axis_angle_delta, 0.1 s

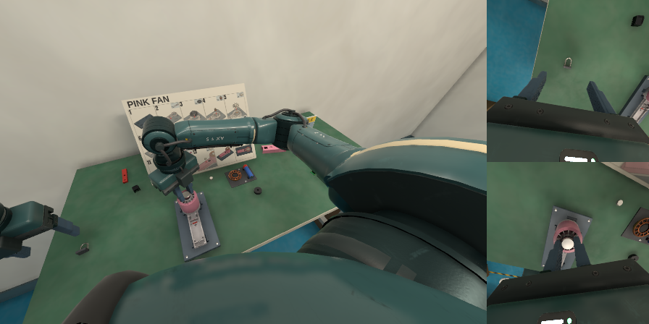R 423 -71 91, 0 0 -100, 32 -95 1, 23. L 459 226 115, 17 -2 -98, -8 -100 0, 78. Base. Camera 95 -47 502, 58 -41 -71, -58 -82 0

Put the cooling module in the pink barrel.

right position: 0.0 0.0 -0.7; rotation: 0.17 0.96 -0.24 0.1; gripper: 0.0
left position: 0.0 0.0 0.0
base: 0.0 0.0 0.0
